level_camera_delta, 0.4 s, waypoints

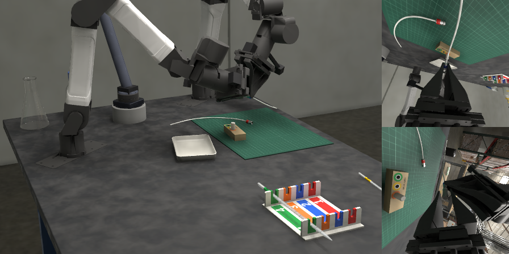R 120 470 1673, 75 39 53, 7 -85 52, 23. L 155 480 1700, -45 81 -38, 67 2 -75, 8. Camera 581, -1 32 95, 100 2 0

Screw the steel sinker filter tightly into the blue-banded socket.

R502501497433453445500 L500500500500500500492
